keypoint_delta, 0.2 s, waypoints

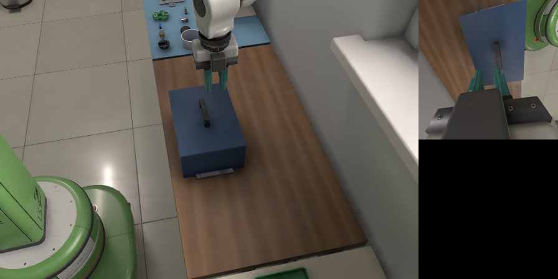R 2 622 663, 0 100 0, -98 0 -19, 25. Base. Camera 832, -2 78 62, 100 2 0

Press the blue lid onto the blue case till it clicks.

done
